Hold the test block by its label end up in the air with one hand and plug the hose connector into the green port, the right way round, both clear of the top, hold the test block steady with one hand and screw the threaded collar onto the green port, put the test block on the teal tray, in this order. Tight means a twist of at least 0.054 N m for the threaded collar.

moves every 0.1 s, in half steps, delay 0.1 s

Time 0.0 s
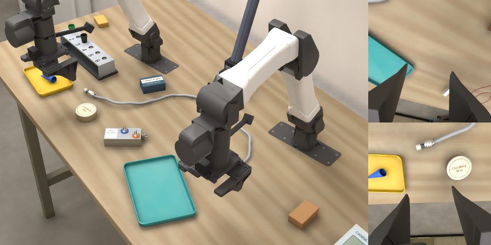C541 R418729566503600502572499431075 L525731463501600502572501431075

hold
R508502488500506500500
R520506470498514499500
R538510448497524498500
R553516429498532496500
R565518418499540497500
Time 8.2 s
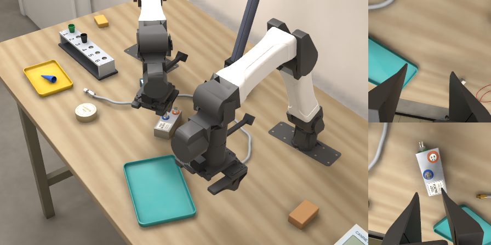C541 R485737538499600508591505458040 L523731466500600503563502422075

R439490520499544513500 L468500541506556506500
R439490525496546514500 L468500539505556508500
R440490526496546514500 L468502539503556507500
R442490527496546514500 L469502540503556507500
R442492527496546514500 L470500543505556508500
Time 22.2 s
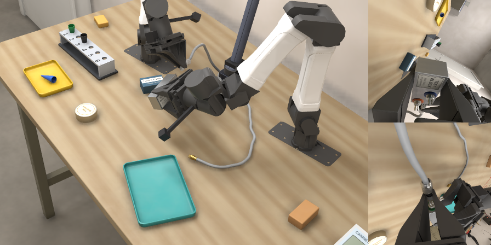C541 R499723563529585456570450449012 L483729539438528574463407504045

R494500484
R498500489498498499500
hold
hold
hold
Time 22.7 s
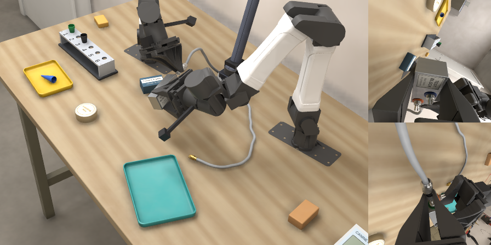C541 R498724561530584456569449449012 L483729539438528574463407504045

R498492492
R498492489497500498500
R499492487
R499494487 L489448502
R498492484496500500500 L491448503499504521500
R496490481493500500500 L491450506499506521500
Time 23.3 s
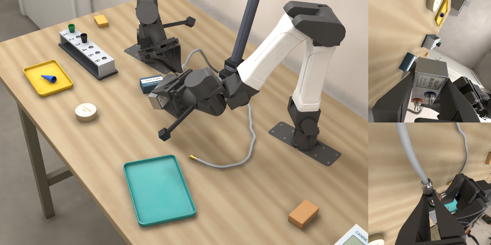C541 R497725560530584456569448449012 L483729539438528574463407504045

R493490481492500502500 L493452510499508521500
R490492482493502503500 L495450511500508522500
R492492478493504503500
hold
R494496480
R493498481 L494450513500510522500
hold
R493496481491504503500
R492494483
R492492483489502502500
R491490485
R491486485
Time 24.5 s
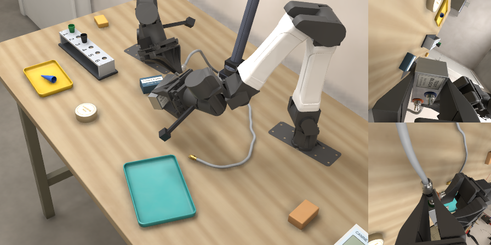C541 R497724559530584455569448449012 L483729539439528574463407504045

R491486485
hold
R493490481493504503500
R492492478495504504500 L496450514
R486490467490506505500 L499450521501514520500
R479486458484506506500 L503450528503518521500
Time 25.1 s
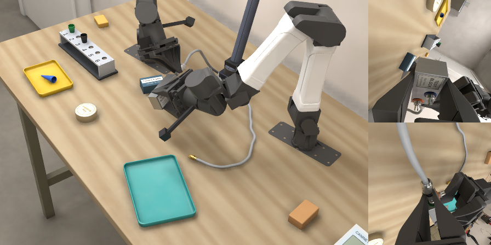C541 R497724559530584456569448449012 L483729539439528574463407504045

R481486456481506507500 L505448529
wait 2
R491494477488504504500 L491448513502512523500
R498500496494502501500 L483446501499506523500
R501502503496502502500 L482446498
R502500501
R502498494
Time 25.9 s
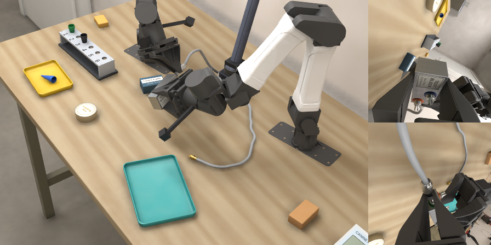C541 R497724560531584456569448449012 L483729539438528574463407504045

R503496488 L482448502
R501496487
R500494488497500498500
R499492487
R500490486 L483446504
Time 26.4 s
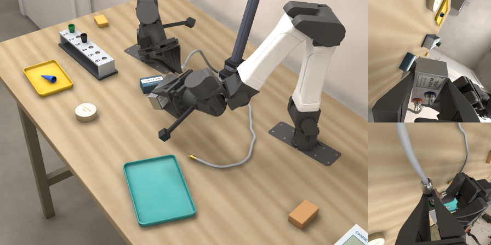C541 R497725560530584455569449449012 L483729539438527574463407503045

R498490484494498498500 L484446506
R496490481493500500500 L486446510499508523500
R494490477492502502500 L487446513499510523500
R491490473491502503500 L489446514501512524500
R492494476
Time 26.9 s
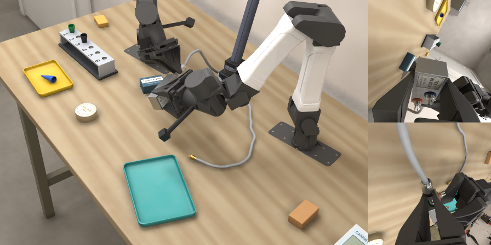C541 R497725559530584455569448449012 L483729539439527574463407504045

R492496478
R493494481
R492492483
R491492485
R490492486
R489488484
R490484482489504502500
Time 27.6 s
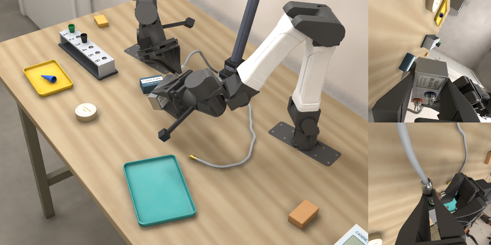C541 R497724559530584455569448450012 L483729539439527574463407504045

R490486482491504503500
R491490480493504503500
R494492477492504505500
R493492474
R494496477
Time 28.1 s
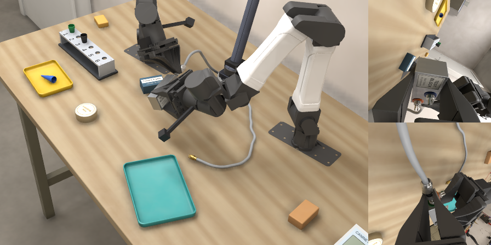C541 R497724559530584455569448450012 L483729539439527574463407504045

R494498477 L491446518
R488492466488506504500 L495446526503516521500
R482486458484506506500 L500446533505520522500
R482484455481506507500 L502446534
hold
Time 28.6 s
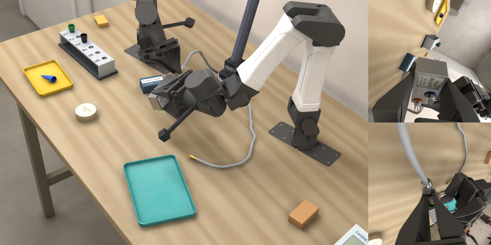C541 R496724559530584455569449450012 L483729539439527574463407504045

hold
R494490480489504502500 L494442520500512522500
R502494501495500497500 L487440508498506522500
R504492505496500500500 L484440506496504524500
R503490502
R501496498499502502500
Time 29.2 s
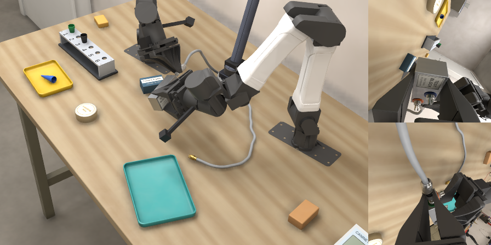C541 R497724559531583454569447451012 L483729538438528573462407504045

R502500497502502501500
R502500494500500500500
R501498491
hold
R502494494497498498500
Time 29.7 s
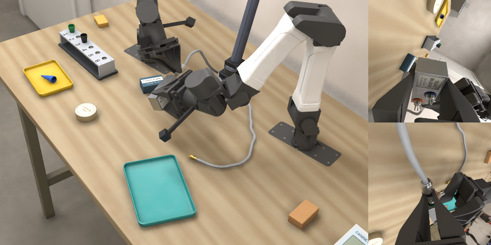C541 R497724559530584455569448450012 L483729539438528573462407504045

hold
hold
R502500497 L483438508498506525500
R502506497499498497500
R500504496
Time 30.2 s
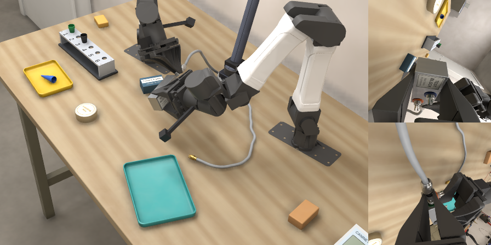C541 R497724559530584454569448450012 L483729539438528573462407504045

R499498490497498498500 L485438509
R499496487496500500500 L486438510498508525500
R496496483494500501500 L487438513
R496500483494502501500 L487438516501510524500
R495504485 L488436518
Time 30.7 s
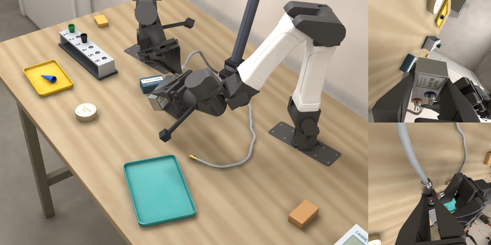C541 R497725559531584455569448451012 L483729539438528573462407504045

R494500484 L490436520501512524500
R493494481493502503500
R492488483492502502500 L490436522
R491484480489502502500 L492436523501514524500
R485484469487504506500 L498436529503518525500
R479484458483506508500 L500436536505522525500
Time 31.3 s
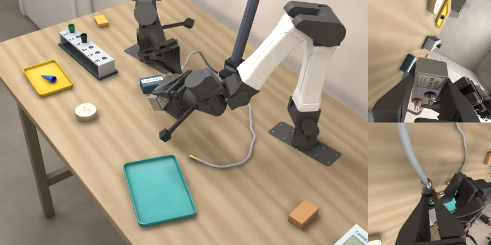C541 R497725558531584455569447450012 L483729539438529573462407504045

R478484457 L502438537
hold
hold
hold
R461476427471516515500 L520444558510534521500
R441466395459524523500 L536448581517546518500
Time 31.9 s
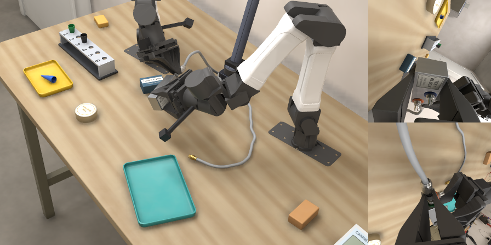C541 R496725558531583455569447451012 L483729539438528573463407504045

R420450365445530529500 L557444604524560515500
R398432337431534536500 L578440629529576514500
R379414315420542543500 L596434650536588514500
R361396296409550548500 L614426669541600514500
R348380285401556553500 L629424679545608512500
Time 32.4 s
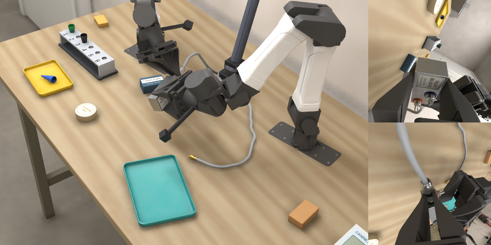C541 R495725555529583452569447451012 L483729540439527575463407504045

R339368274395560556500 L643422688547616512500
R335366272394562557500 L645422689548616510500
R335364272 L645422689
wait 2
R376404320417544544500 L600434651535590513500
R416440369442530531500 L557442611522562514500
R450464420466516519500 L524450570514538516500
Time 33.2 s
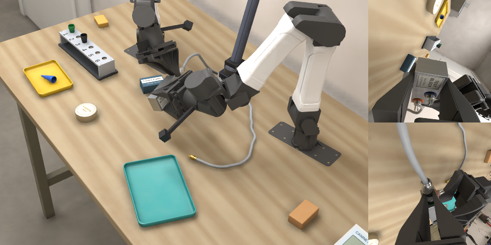C541 R495725555530583453569447450012 L483729539439527574464407504045

R483484468486506507500 L493452529505516518500
R504494500499498497500 L476454494499500521500
R523500527511494490500 L465456466493488522500
R525500531514494490500 L465456463490486522500
L466456468
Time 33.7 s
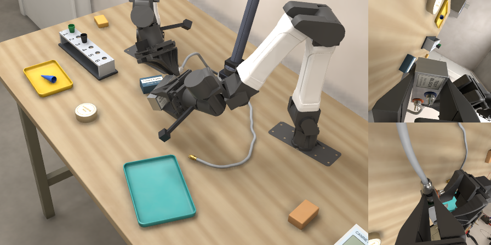C541 R496725557532584456569448450011 L482729538437529572462407504045

R522500529
hold
R521500526511494490500 L468454472493490522500
R511498512506498494500 L475452486495496523500
R502498501501500498529 L481450500498504522500
R499498497500500500500 L483450501498504522500
L483452501
R501498498500500500500
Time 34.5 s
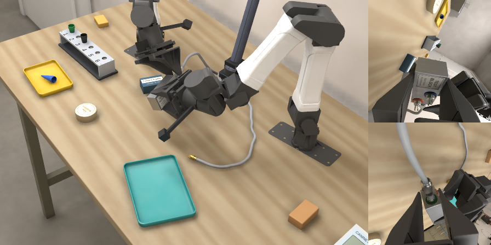C541 R495725557531584456569448450040 L482729538438528573463407504045

hold
hold
R498496499502500501500 L483452501499504521500
R497496501506496509500 L478454500500502519500
R494494501511492519500 L473458501501500513500
R487494501517490532500 L468458501503498509500
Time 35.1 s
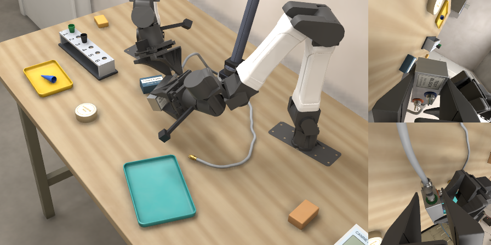C541 R495725557527588460573454449040 L482730538437529572460408503045

R482494502519488544500 L466454502505496510500
R480494506516484553500 L466452504505498510500
R480494506511482557500 L468450505508498510500
R480494509505480558500 L467448507508498510500
R480492509501476558500 L467450507508498510500
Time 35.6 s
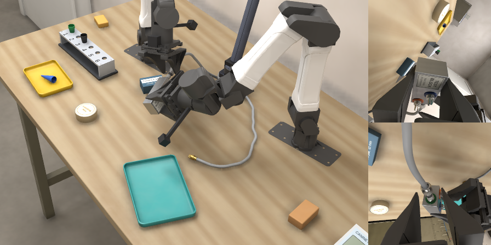C541 R490723559491595471590495456040 L479732538436532570451413495045

R479490510499472557500 L467450507506498509500
R478490512499468554500 L465450506506498509500
R480488509498464551500 L465450506506498509500
R480490506499462549500 L465450506509496508500
R478496508506460549500 L467450507509496508500
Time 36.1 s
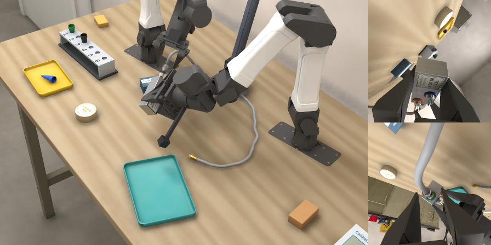C541 R486721560462585462592532478040 L477733538435535568443419488045

R476498508515460550500 L466450509509496508500
R474496507522460547500 L464448508507498507500
R472496506526462548500 L464448508507498507500
R473496504526462548500 L463446509509496508500
R474496500524462547500 L463448509509496508500
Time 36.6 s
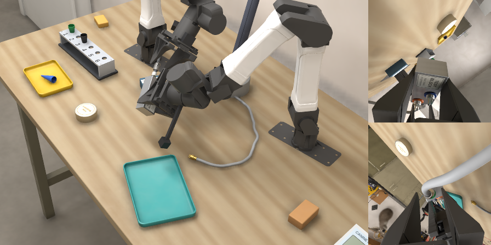C541 R480719561445571457574566514040 L474734538435538566435427478045

R474494500521460545500 L463448509509496508500
R474492500518460545500 L463448509509496508500
R473490501517458544500 L462448511509496508500
R474488500515458543500 L460448510509498508500
R474490500512458544500 L460446510511498509500
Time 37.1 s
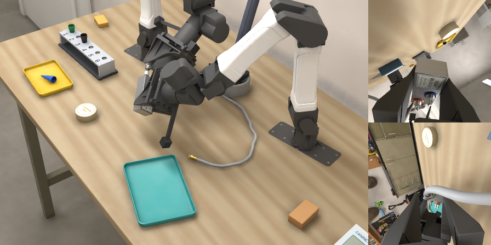C541 R473718561437556446531582549040 L472735539436542564428438468045

R475492498511458543500 L460444510511496509500
R474494500511456543500 L462442511509496508500
R474494500509456544500 L459442512509496508500
R475496498508454543500 L459444512509496508500
R478498498507454540500 L461444513511496509500
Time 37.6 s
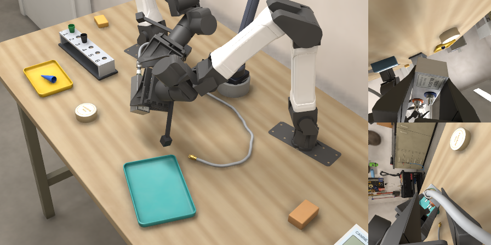C541 R468717560443542429486580559040 L470736540436544563425448460045

R479496499504458534500 L464444512511498509500
R482498498502464530500 L465444510510498511500
R488498497500472522500 L463444509
R491500499501480517500 L466444509505502518500
hold
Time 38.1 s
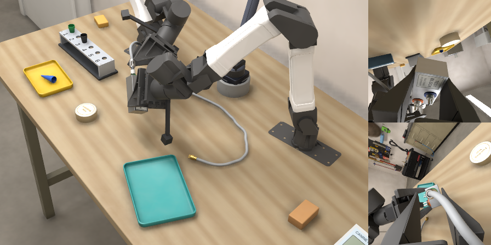C541 R464716559459532415449570551040 L468736540437547562423457454045

R497502501
hold
hold
R497512498502498504491
R496520495502498504473
R496518495
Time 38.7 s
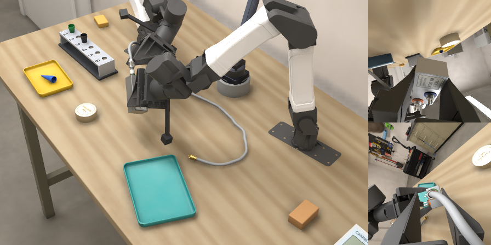C541 R464717559460532414447568550021 L468736541437547562422457453045

L467442510503504521500
hold
R499508502503500502495
hold
R500508500
R502512494
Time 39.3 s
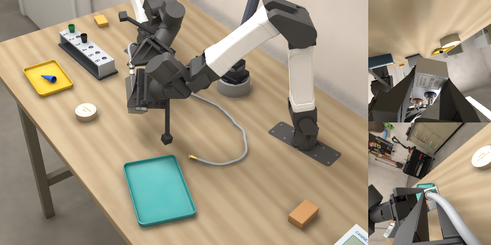C541 R463718558460531414447568550017 L468736541437547562422458453045

R500516488
R503518485503498499500
R505522484506496499500
R507524485507494500500
R509524489507496497500
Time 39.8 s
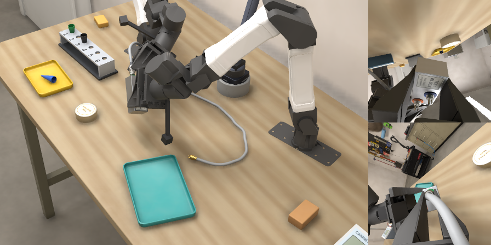C541 R464720555460533414447568551017 L468736541438548562422458453045

R509516494507512478500
R508510495509532453500
R508506495513552428500
R509506497513566411500
R513504494512574401500
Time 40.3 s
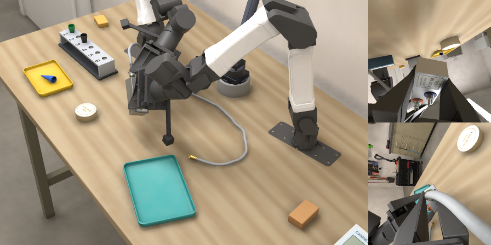C541 R463721555452551429489577563017 L469737540438549561422459453045

R518502490510574399500
R519500486507574397500
R519498481503574400500
R520496477502574401500
R517494473502576401500
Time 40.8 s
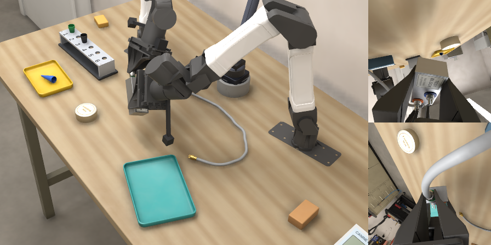C541 R464722556478592468585534541017 L469737540438549561422459453045

R511494472501576403500
R510492470500578405500
R506494473501580406500
R504498476504580405500
R499498476506580406500
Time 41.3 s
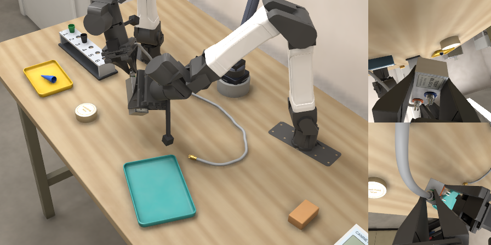C541 R466722557537589473588457477017 L469737540438549561422458453045

R495498478505580408500
R494496480507580409500
R494494484507578412500
R495496490509576416500
R494500494509568423500
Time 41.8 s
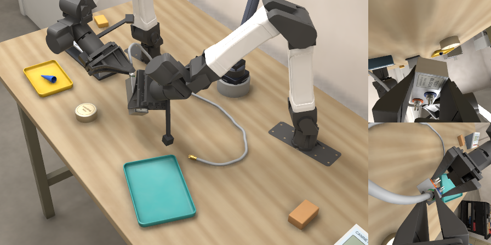C541 R467721555565554447514423438017 L468737540437549561422459453045

R495502497508558436500
R497502498508544451500
R497502501504526472500
R499502502
hold
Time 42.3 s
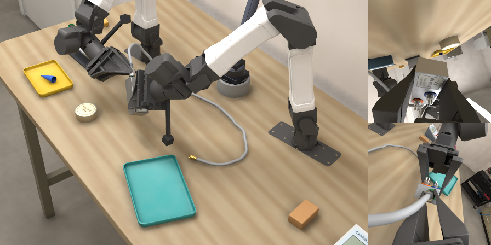C541 R466721554560530426457434438017 L468737540437549561422459453045

hold
R502494504497500498514
R502488504495500497500
R502486504495500497500
R502492504497498501500
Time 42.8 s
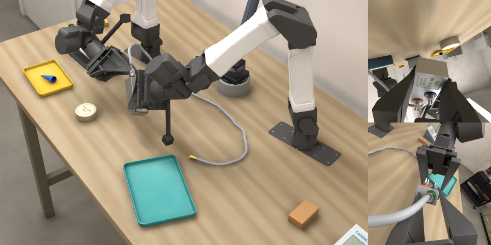C541 R467720554560528425456433439031 L468737540437549561422459453045

R502502501497482519500
R497506498495464544500
R493506496492446568500
R499506502488434581500
R500504504488428585500
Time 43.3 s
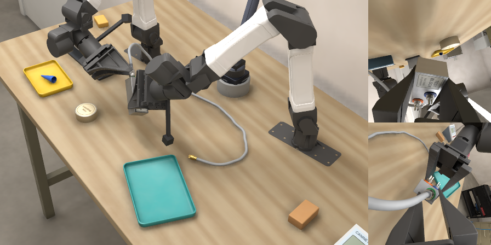C541 R467720555566551444507422437031 L468737540437549561422459453045

R498504503490428586500
R493500503488428588500
R493498503487430589500
R493494500485428590500
R492490497482428591500
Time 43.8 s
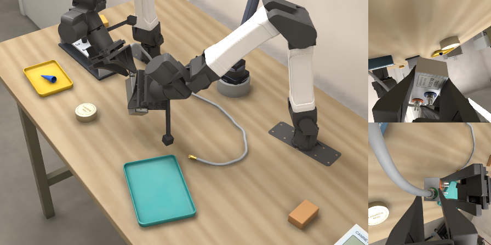C541 R466722556542586470581450469031 L468737540437549561422459453045

R491492499485428590500
R492494502487430589500
R493498503488430588500
R495498504488430588500
R494496501488430588500
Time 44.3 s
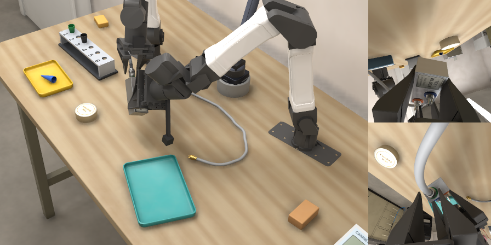C541 R464721556483593468589528535031 L468737540437549561422459453045

R496496500488430588500
R496496500488430588500
R496496500488432588500
R497496501490434586500
R498496503491440580500
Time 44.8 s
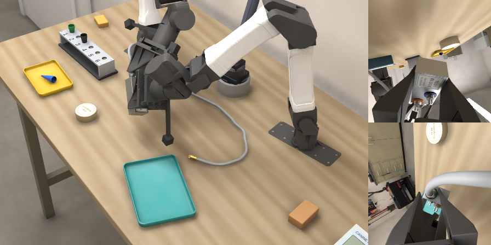C541 R463721554453566441524574563031 L468737540437549561422459453045

R498496503494452565500
R498496503493462551483
R498498503497478531500
hold
R499496502497498505495
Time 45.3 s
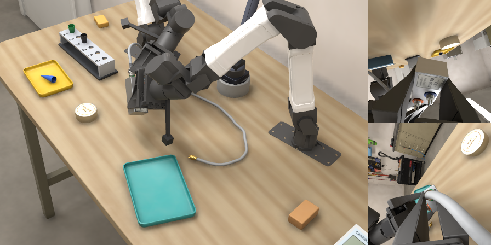C541 R463721555453542423471575559017 L468737540437548561422458453045

R499496502498500503500
hold
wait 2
R505504496504514476500
R510510492508530451500
R512508489509550427500
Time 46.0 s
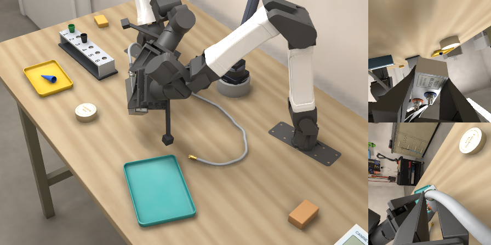C541 R463721555451550429487577563016 L468737540437549561422459453045

R514506490509560413500
R516504486507568404500 L466434516
R518502483504568405500
R517500480501570406500
R517500478501570406500
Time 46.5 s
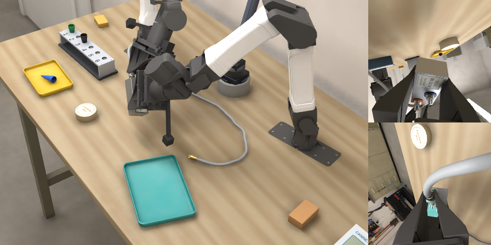C541 R463722556467586461570550551016 L468737539437549560422458453045

R515498474500572405500
R511498472500572407500
R507496471499572409500
R502496471500574412500
R502500475503576414500
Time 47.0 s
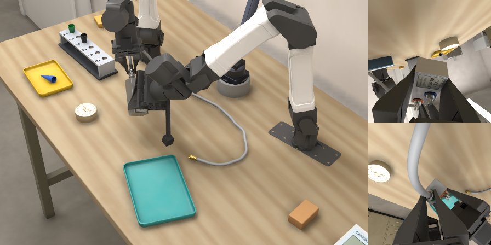C541 R465722556515596475599485502016 L468737539437549560422458453045

R500504478506576413500
R496504481508576414500
R493504481508574414500
R493504486508574417500
R493502488507574419500
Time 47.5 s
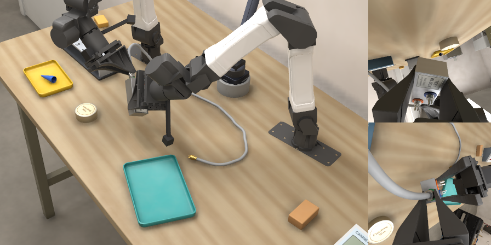C541 R467721555560569459547429448017 L468737539437549560422458453045

R494504491509570423500
R494504494510564430500
R493506496510554444500
R495508497508542458500
R497506498505524477500
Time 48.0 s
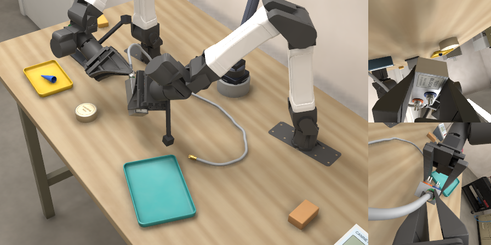C541 R466721554561533428463432437016 L468737539437549560422459453045

R497506498503510492500
hold
hold
R499498502497500501515
R501492503496500500500
